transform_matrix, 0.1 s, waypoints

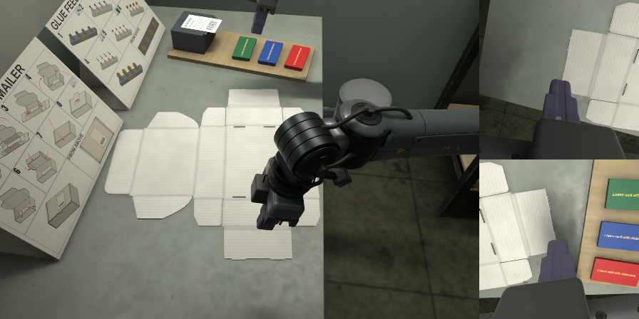R 612 -300 197, 21 -1 -98, -4 -100 0, 0. L 634 292 197, 21 -1 -98, -4 -100 0, 0. Base. Camera 689 629 791, -2 -63 -78, -100 3 0
right matrix: 0.978 -0.039 0.206 0.612 -0.039 -0.999 -0.006 -0.300 0.206 -0.002 -0.979 0.197; gripper: 0.000
left matrix: 0.977 -0.037 0.209 0.634 -0.036 -0.999 -0.007 0.292 0.209 -0.001 -0.978 0.197; gripper: 0.000
base: 0.000 0.000 0.000

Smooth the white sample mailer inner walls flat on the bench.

right matrix: 0.976 -0.032 0.215 0.612 -0.032 -0.999 -0.007 -0.299 0.215 0.000 -0.977 0.153
left matrix: 0.976 -0.036 0.213 0.633 -0.036 -0.999 -0.007 0.293 0.213 0.000 -0.977 0.152
